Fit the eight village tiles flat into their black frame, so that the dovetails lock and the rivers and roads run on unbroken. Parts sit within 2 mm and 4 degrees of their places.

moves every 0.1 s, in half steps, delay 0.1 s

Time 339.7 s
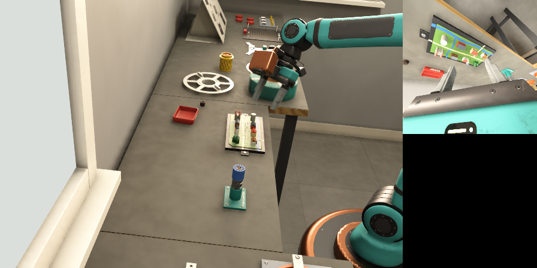C531 R561644545460587470561500421067

R538478468487552525500
R530482478491540520500
R518488487
R510494494497512505500
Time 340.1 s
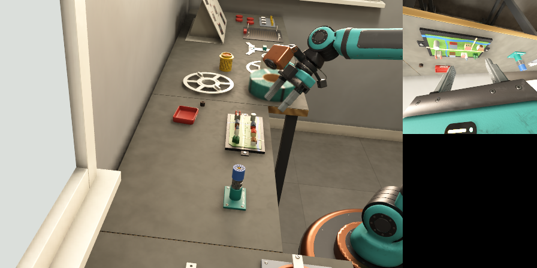C531 R566641540441578477536500407070

hold
hold
hold
hold
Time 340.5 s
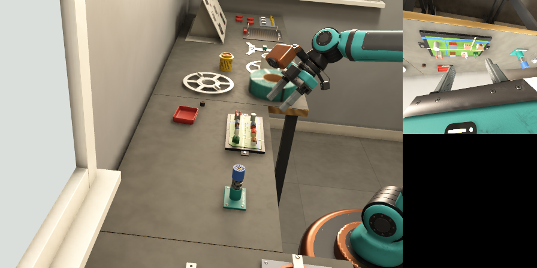C531 R567641540440577478533500406070

hold
hold
hold
hold
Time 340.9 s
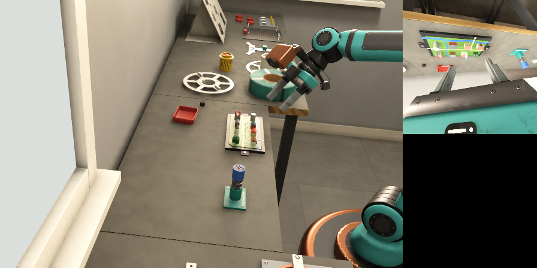C531 R567641540440577478533500406070

hold
hold
hold
hold
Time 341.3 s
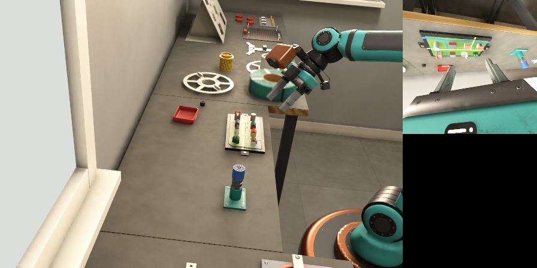C531 R567641540440577478533500406070

done
